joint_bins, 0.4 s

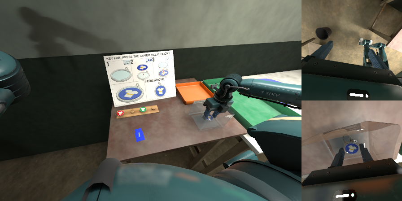R joints 81 96 -94 118 -95 78 -148, 316 -442 38, 0 1 -100, -15 -99 0, 47. L joints 101 -11 64 98 74 115 87, 353 456 301, 0 0 -100, 0 -100 0, 110. Torso joints 384. Base. Head -20 43. Camera 107 -29 467, 69 -25 -68, -34 -94 0

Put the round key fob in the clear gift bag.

121 128 121 132 120 116 134 144 128 128 128 128 128 128 128 255 128 128 128 128 128 128
